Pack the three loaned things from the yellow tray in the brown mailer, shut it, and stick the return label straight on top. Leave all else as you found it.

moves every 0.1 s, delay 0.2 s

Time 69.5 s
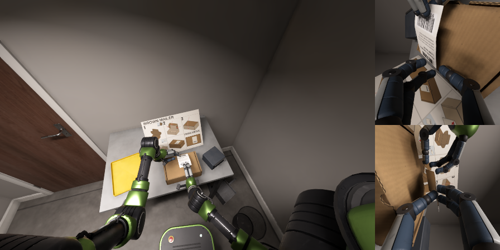C548 R495698341474505596499400505000t500492645i512506646m488506646e570655231 L476703359568569525444571457013t500511645i512471647m488490647e443654266

Li500505500
Li500505500
Li500505500
Li500505500
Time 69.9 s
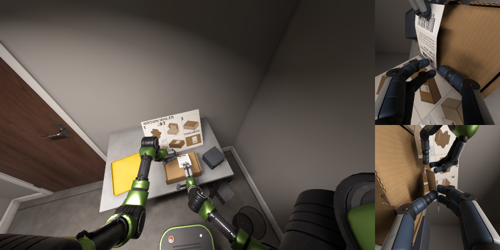C548 R495698341474505596499400505000t500492645i512506646m488506646e570655231 L476703359568569525444571457010t500511645i512478647m488490647e443654266

Li500505500
Li500505500
R500502499 L501499499i500505500
R500506499 L504500500i500505500
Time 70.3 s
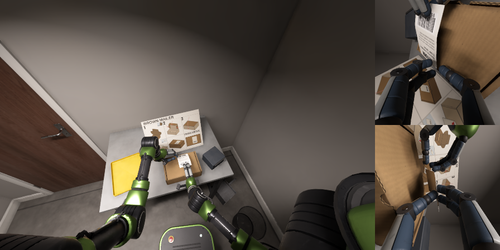C548 R495698341474505596499400505000t500492645i512506646m488506646e570655231 L476703359568569525444571457008t500511645i512483647m488490647e443654266

R501510499498500499500 L507500501i500505500
R501513498496500498500 L511501502i500504500
R501513498492500497500 L513501503
R501511498489500497500 L514501503
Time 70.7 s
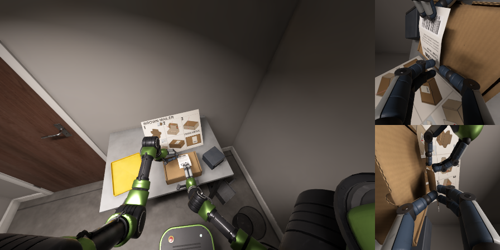C548 R496701341474507596498400506000t500492645i512506646m488506646e570655231 L477703359568569525444571457005t500511645i512488647m488490647e443654267

R501509497486500496500 L513501503
R501508497485500496500 L513501503501500500500
R500507497485500496500 L513501504
R500506497485500496500 L514500504
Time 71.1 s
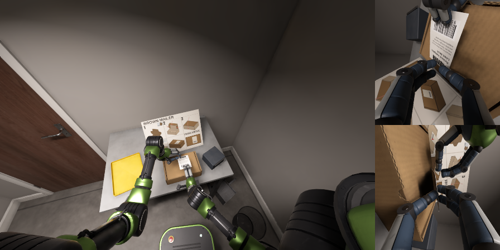C548 R496705341475523594494403522000t500493644i512506646m488506646e568655232 L483703361568569525444571457004t500511645i512490647m488490647e445653269

R501505497485500496500 L514502503
R501503497485500496500 L513505502
R500502498488500497500 L511508502500500499500
R500501498493500498500 L509510501
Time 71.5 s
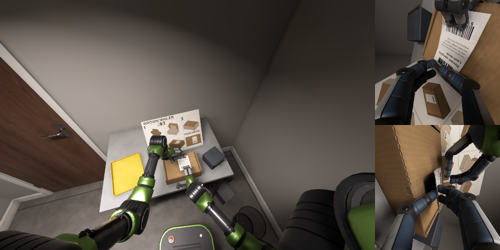C548 R496707340476539589490408537000t500493644i512506646m488506646e566656233 L487704362568569525444571457004t500511645i512490647m488490647e446652270

R500499499497500499500t500503499i500497499m500496499 L506511501
R500497500t500501500i500499500m500499500 L504511500
R500495501499500499500t500499500i500502500m500502500 L501508499
R499495501497500499500t500497500i500503500m500503500 L500507499
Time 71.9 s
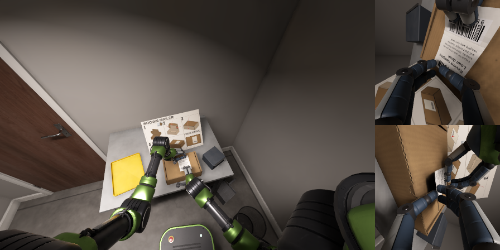C548 R496707339477547585487412545000t500493645i512506647m488506647e563656235 L490708363569568525445572457003t500510645i512490647m488490647e447652271

R499496501494500498500t500496500i500504500m500504500 Lt500505502
R500498501492500498500t500493500i500507500m500507500 Lt500507503
R500498500490500498500t500492500 Lt500509504
R501499500490500497500t500493500 Lt500511505
